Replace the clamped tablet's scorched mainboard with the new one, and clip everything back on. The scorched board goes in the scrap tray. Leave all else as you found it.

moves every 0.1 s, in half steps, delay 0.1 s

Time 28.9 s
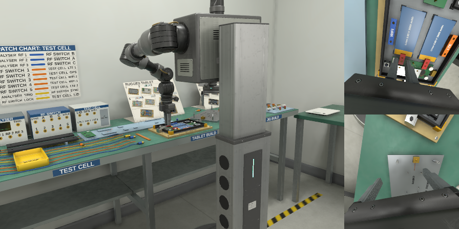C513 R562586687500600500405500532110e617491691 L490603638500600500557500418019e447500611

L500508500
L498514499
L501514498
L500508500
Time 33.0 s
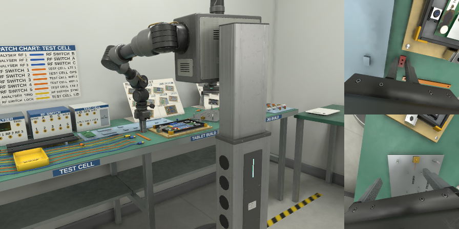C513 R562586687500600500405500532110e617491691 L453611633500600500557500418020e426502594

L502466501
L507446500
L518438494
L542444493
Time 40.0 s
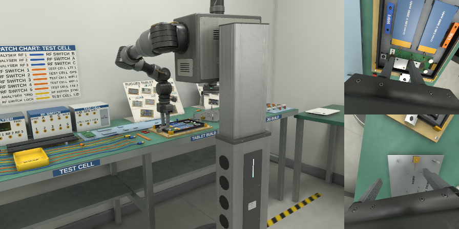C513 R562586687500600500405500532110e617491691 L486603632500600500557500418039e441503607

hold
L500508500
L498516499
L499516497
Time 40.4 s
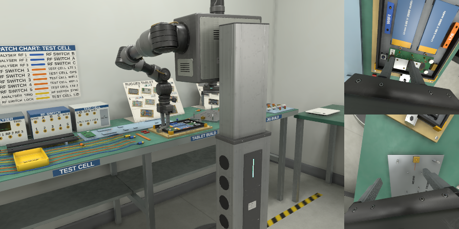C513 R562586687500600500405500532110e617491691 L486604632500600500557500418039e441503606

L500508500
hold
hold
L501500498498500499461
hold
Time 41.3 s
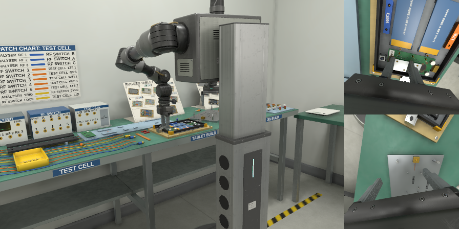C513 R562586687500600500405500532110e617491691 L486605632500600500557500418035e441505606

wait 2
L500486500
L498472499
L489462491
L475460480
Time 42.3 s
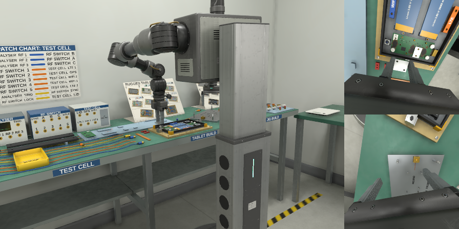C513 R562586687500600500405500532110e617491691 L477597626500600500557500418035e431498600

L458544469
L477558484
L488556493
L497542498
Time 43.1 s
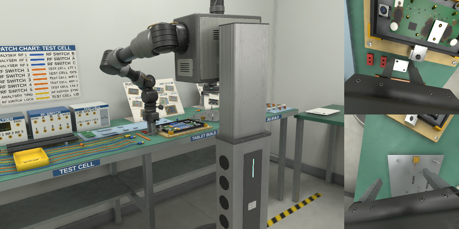C513 R562586687500600500405500532110e617491691 L467611619500600500557500418035e425508591

L501502498500500500508
hold
hold
L500498500
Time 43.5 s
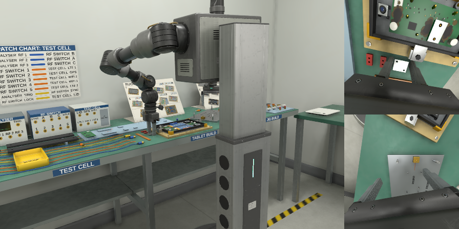C513 R562586687500600500405500532110e617491691 L467611619500600500557500418043e424508591

hold
hold
hold
L500482500
L502462501
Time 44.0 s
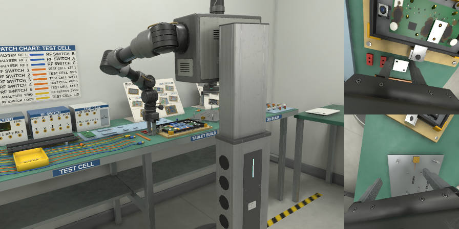C513 R562586687500600500405500532110e617491691 L467611619500600500557500418043e424508591

L512442503
L528432503500500500484
L559446508
L583470511
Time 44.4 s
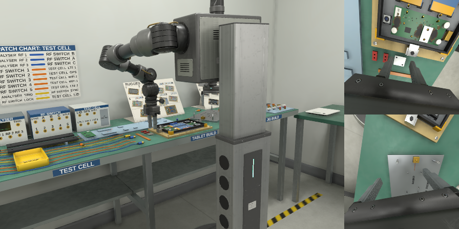C513 R562586687500600500405500532110e617491691 L470600619500600500557500418043e424501592

L590498513
L583516513
L556530508
L522534502
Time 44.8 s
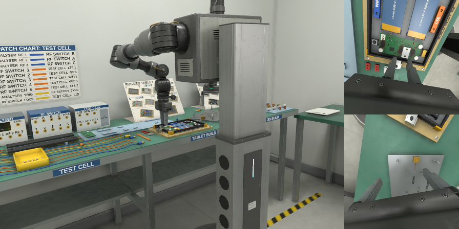C513 R562586687500600500405500532110e617491691 L487598622500600500557500418027e436502603

L503522499
hold
L500500500
hold
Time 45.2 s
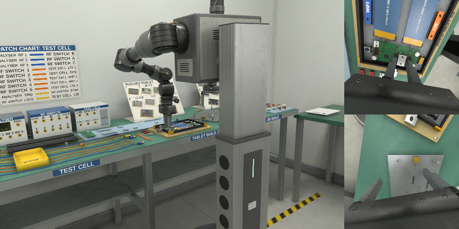C513 R562586687500600500405500532110e617491691 L490603622500600500557500418027e439506605

L501502498
L498508499
L498514499
L500514500
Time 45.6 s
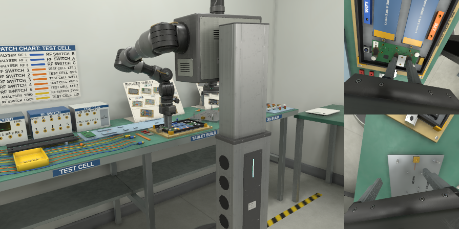C513 R562586687500600500405500532110e617491691 L490603622500600500557500418027e439507604

L500508500
L500504500
hold
hold
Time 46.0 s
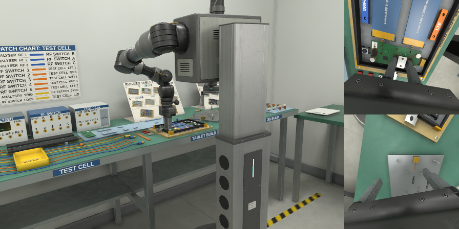C513 R562586687500600500405500532110e617491691 L490605622500600500557500418027e439508604

L500500500500500500473
hold
hold
hold
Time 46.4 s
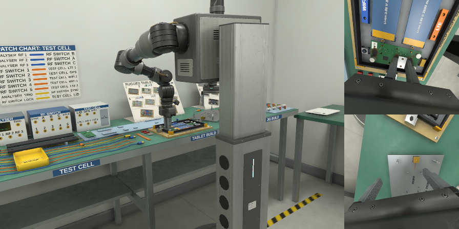C513 R562586687500600500405500532110e617491691 L490605622500600500557500418022e439508604

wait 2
L501486498
L499472497
L489460491
L476458481
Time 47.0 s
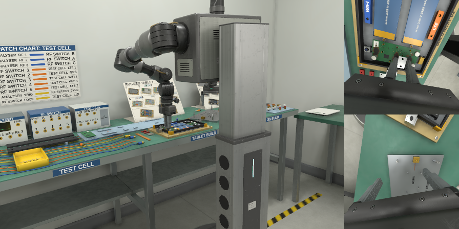C513 R562586687500600500405500532110e617491691 L490602622500600500557500418021e439506604

L455470463
L438488448
L433508445
L440524452
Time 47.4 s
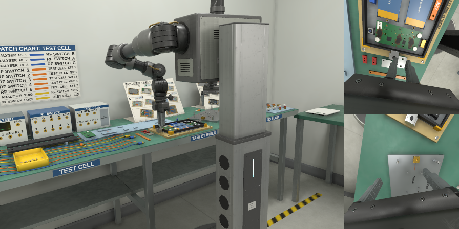C513 R562586687500600500405500532110e617491691 L480597614500600500557500418021e430501598

L460544466
L479558480
L491554492
L497542498
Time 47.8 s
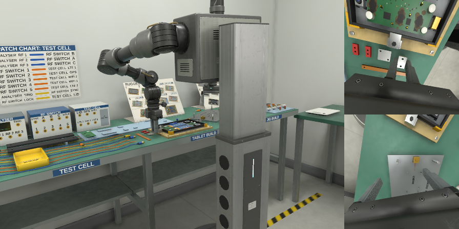C513 R562586687500600500405500532110e617491691 L472607607500600500557499418021e422507588

L500524500
L500510500
hold
L500500500500500500510
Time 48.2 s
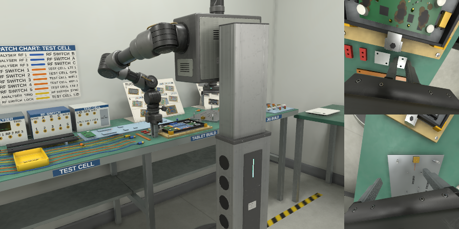C513 R562586687500600500405500532110e617491691 L472611607500600500557500418021e423512587

L500500500500500500506
hold
hold
hold
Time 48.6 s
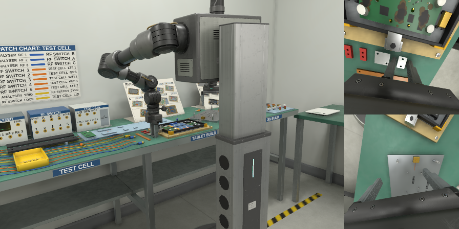C513 R562586687500600500405500532110e617491691 L472611607500600500557500418027e423512587

hold
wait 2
L500484500
L502466501
L502448508
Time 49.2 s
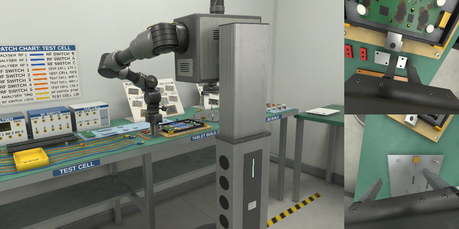C513 R562586687500600500405500532110e617491691 L472610607500600500557500418027e422511587

L506438518500500500490
L509444543
L513460564
L516480585
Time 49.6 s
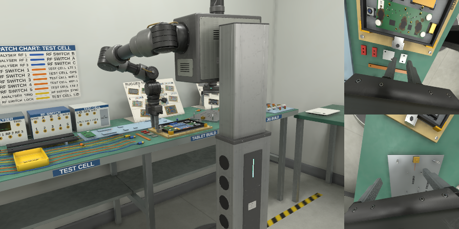C513 R562586687500600500405500532110e617491691 L473598612500600500557500418025e423502591

L518496593
L517512588
L513524571
L507530542
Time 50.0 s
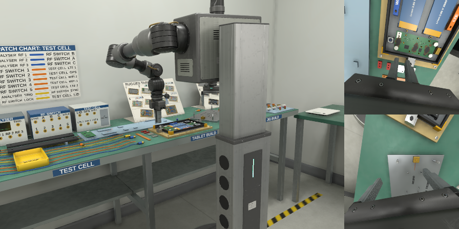C513 R562586687500600500405500532110e617491691 L477597630500600500557499418017e432501600

L503530514
L500520500
hold
hold
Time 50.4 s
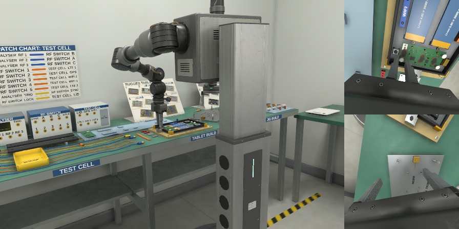C513 R562586687500600500405500532110e617491691 L478602636500600500557500418017e436504603

hold
L500508500
L500514500
L500514500
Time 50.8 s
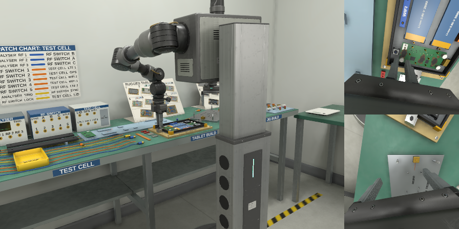C513 R562586687500600500405500532110e617491691 L478603636500600500557500418017e436505602

L500508500
hold
hold
L500500500500500500483
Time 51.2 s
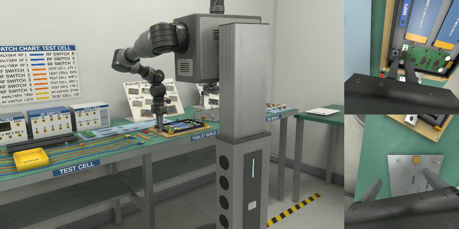C513 R562586687500600500405500532110e617491691 L478605636500600500557500418017e436506602

hold
hold
hold
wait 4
L501482498
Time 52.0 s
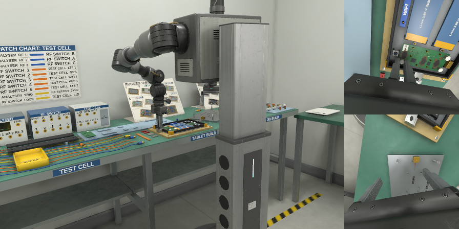C513 R562586687500600500405500532110e617491691 L478605636500600500557500418011e436506602

L501464494
L502456471
L502462443
L504476416
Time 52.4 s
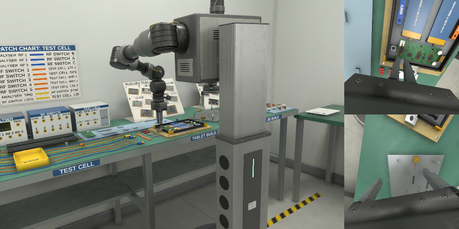C513 R562586687500600500405500532110e617491691 L478598631500600500557500418011e434503602

L506492398
L506504391
L504514397e480512479
L504538420
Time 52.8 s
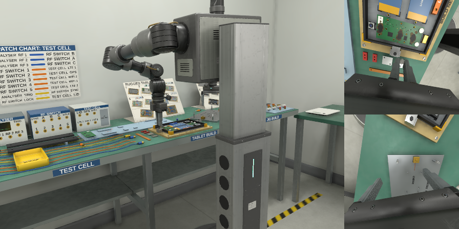C513 R562586687500600500405500532110e617491691 L479597610500600501557500418011e427503595

L503558448
L502560473
L499552490
L498530499
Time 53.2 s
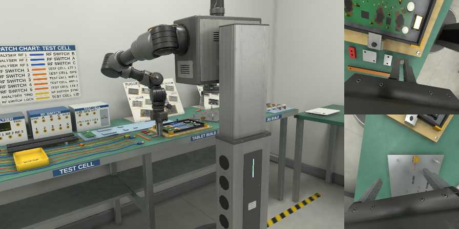C513 R562586687500600500405500532110e617491691 L480608601500600500557500418011e425512591

L500512500
L502502501
L502502501500500500510
L500502500500500500506
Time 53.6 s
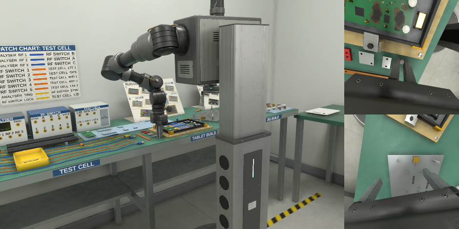C513 R562586687500600500405500532110e617491691 L479611601500600500557500418011e426515590

hold
L500500500
hold
hold
hold
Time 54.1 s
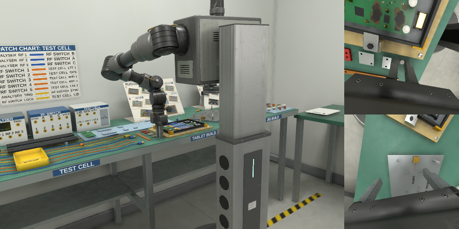C513 R562586687500600500405500532110e617491691 L479611601500600500557500418017e426515590

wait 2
L500484500
L502466501
L506444506500508500500
L515434514499516502500
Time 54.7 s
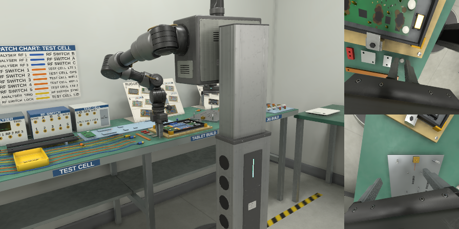C513 R562586687500600500405500532110e617491691 L480608601500600500557500418017e425512591

L535446531499522502500
L554468547500524500500
L559496553500522500500
L554518549500520500500e559510545
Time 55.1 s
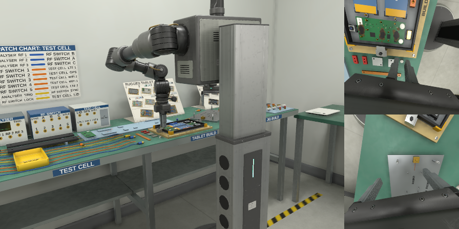C513 R562586687500600500405500532110e617491691 L486597607500600500545500411017e431504599

L532530529500516500500e537516525
L512530512
L500520500500504500500
hold
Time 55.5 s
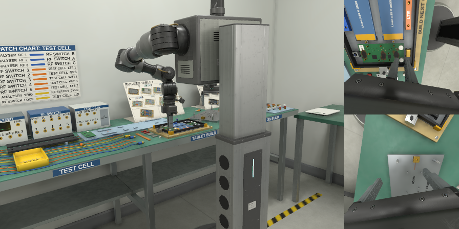C513 R562586687500600500405500532110e617491691 L494602614500600500535500406017e440507605

hold
hold
L499504502
L499508502501498498500
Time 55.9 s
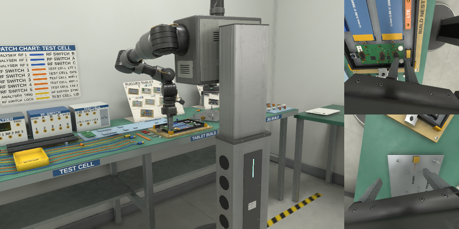C513 R562586687500600500405500532110e617491691 L494603614500600500534500406017e440508605

L500510500
L500508500500500500500
L501504498
hold
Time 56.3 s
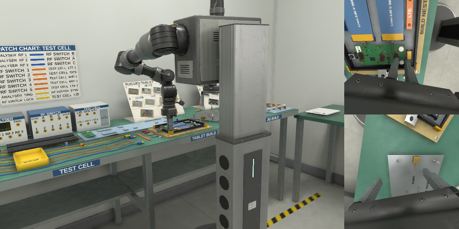C513 R562586687500600500405500532110e617491691 L494604614500600500534500406017e440509605

L500500500500500500483
hold
hold
hold
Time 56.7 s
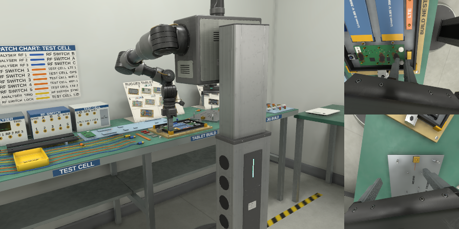C513 R562586687500600500405500532110e617491691 L494605614500600500534500406011e440509605

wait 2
L498486499
L498472496
L487462487
L472464476
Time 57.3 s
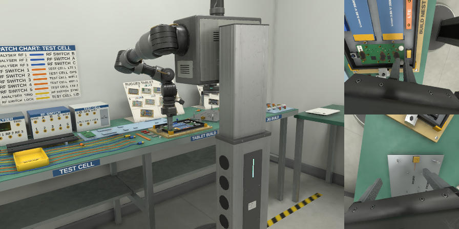C513 R562586687500600500405500532110e617491691 L493602614500600500534500406011e439507605

L452474459
L437490445
L433508440
L439522446
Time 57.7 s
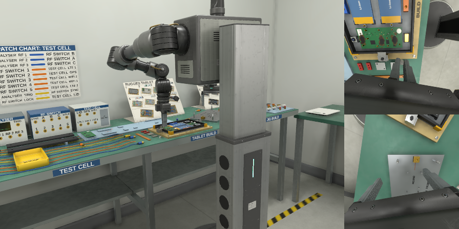C513 R562586687500600500405500532110e617491691 L484596606500600500534500406011e429503598

L457540462
L476554478
L489554491
L497540498
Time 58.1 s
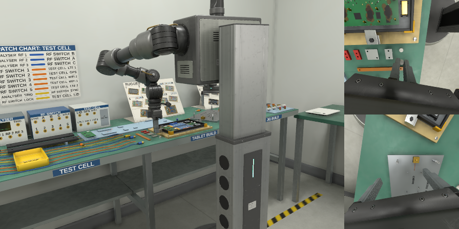C513 R562585687500600500405500532110e617491691 L475604597500600500534500406011e421509586

L500522500
L500510500
hold
L500502500500500500510
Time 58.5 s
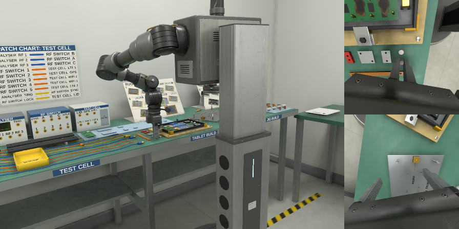C513 R562586687500600500405500532110e617491691 L474610597500600500534500406011e421514585

L500502500500500500506
hold
hold
hold
